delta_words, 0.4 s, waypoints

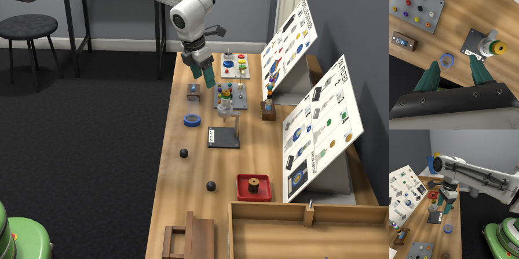R 37 672 1289, 24 96 15, 54 0 -84, 62. Base. Camera 1652, 1 56 83, 100 -1 0

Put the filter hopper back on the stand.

R left 30 down 64 away 30 tipaway 6 ccw 11 tipright 7 B500500500
